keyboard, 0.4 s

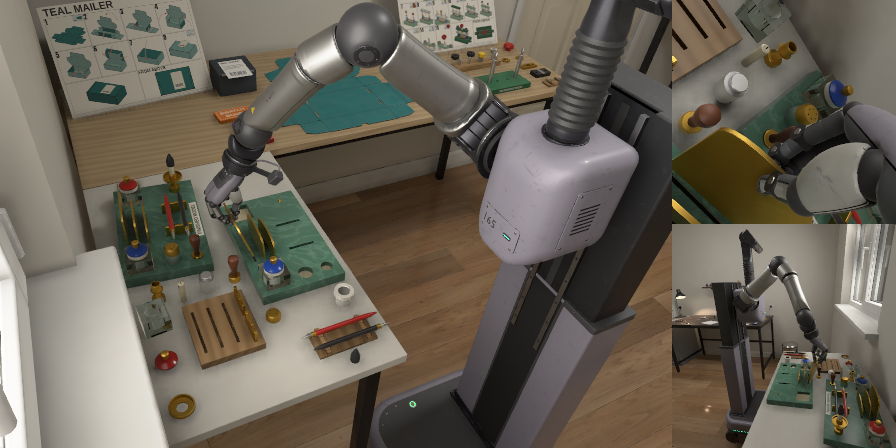R -167 732 858, 18 97 18, -87 24 -42, 0, tips 12 36 104, 19 45 105, 5 46 105, -8 36 46. Base. Camera 854, 4 65 76, 100 -6 0

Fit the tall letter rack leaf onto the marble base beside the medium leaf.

> d9 f8 w7 e1 j2
